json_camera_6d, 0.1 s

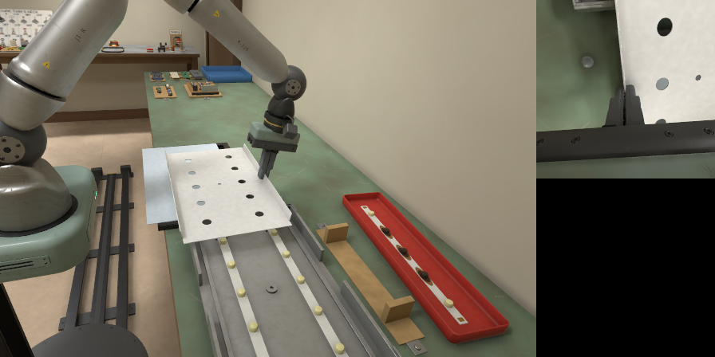R -11 -12 843, -25 87 41, -91 -7 -40, 1. Base. Camera 461, 6 -87 -48
{"arm": {"position": [-0.011, -0.012, 0.843], "rotation": [0.323, 0.480, -0.816, -0.912, -0.073, -0.405], "gripper": 0.001}, "base": [0.000, 0.000, 0.000]}

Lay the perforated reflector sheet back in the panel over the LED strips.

{"arm": {"position": [0.012, 0.013, 0.799], "rotation": [0.323, 0.478, -0.817, -0.912, -0.074, -0.404], "gripper": 0.000}, "base": [0.000, 0.000, 0.000]}
